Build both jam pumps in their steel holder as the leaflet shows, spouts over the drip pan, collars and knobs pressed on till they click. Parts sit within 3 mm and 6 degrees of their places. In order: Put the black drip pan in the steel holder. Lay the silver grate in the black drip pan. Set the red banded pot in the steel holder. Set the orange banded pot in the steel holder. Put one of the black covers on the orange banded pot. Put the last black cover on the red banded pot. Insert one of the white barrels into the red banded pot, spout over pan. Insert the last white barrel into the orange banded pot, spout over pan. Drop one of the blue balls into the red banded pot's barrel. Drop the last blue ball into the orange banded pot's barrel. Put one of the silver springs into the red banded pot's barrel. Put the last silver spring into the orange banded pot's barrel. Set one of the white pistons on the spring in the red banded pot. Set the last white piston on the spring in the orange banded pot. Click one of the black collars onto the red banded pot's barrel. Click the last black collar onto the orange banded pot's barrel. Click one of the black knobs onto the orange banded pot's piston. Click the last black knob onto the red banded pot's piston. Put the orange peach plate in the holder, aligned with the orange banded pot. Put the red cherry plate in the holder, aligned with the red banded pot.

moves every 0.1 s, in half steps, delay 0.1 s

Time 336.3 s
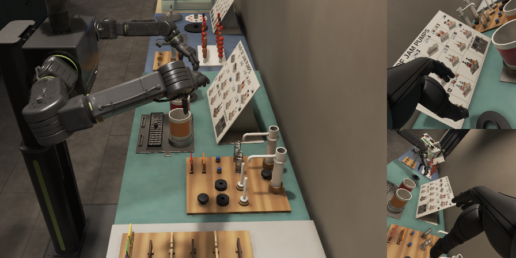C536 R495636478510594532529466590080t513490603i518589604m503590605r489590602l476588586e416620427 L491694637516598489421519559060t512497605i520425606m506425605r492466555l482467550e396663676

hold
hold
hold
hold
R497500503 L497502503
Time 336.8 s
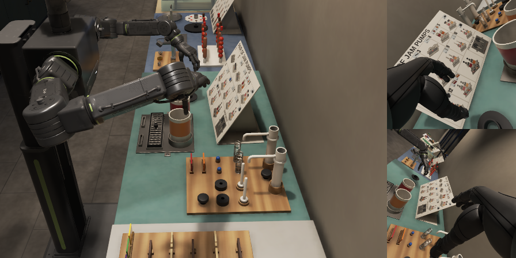C536 R495636477510594532529466589080t513490603i518589604m503590605r489590602l476588586e416620427 L492694637516598489421519559060t512497605i520425606m506425605r492466555l482467550e396663676

R497512500e502512501 L497510500e500512500
R497528497e502528501 L497528497e503530500
R498548499e502546501 L498546499e501548498
R498558499e500554500 L500560500e501556498
R499560502e500556500 L499562502e501558498
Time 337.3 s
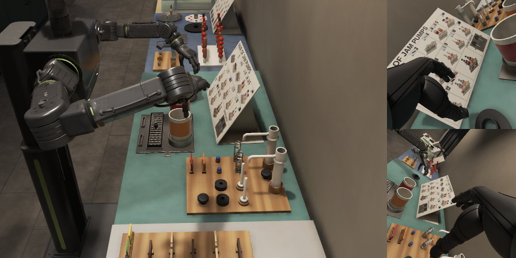C536 R495640477510594532529466589080t513490603i518589604m503590605r489590602l476588586e416624427 L491698637516598489421519559060t512497605i520425606m506425605r492466555l482467550e396667676

R497558500e500556500 L497558500e500558500
R497552500e502556501 L497552500e500556500
R497542500e503550503 L497540500e502550501
R497524500e506532502 L497524500
hold
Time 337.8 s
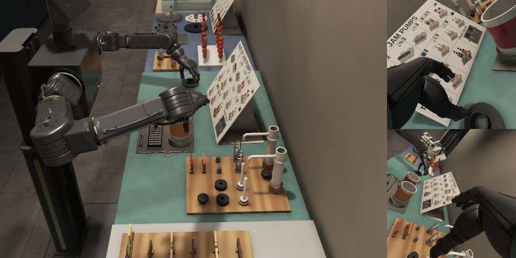C536 R495653477510594532529466589080t513490603i518589604m503590605r489590602l476588586e416638428 L492711637516598489421519559060t512497605i520425606m506425605r492466555l482467550e396681676

hold
hold
L495512509503502505500
L494524519508504512500
L493538530514508520500
